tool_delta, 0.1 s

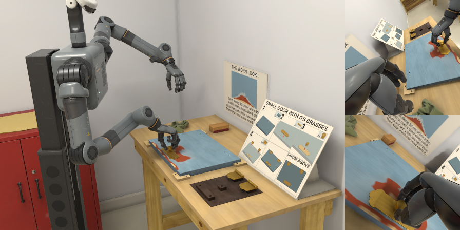R -53 743 1681, 7 100 2, 92 -7 38, 17, tips 17 31 123, 25 65 124, 6 64 124, -14 43 56. L -21 557 2032, -6 100 -5, -67 0 74, 41, tips 17 -18 123, 26 -75 125, 6 -75 125, -15 -75 121. Camera 803, -2 33 94, 100 5 0

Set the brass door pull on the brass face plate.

R500500506500500500485t502516495i499491497m500492497r500500500 L499500500500500500499t500500500i500500500m500500500r500500500
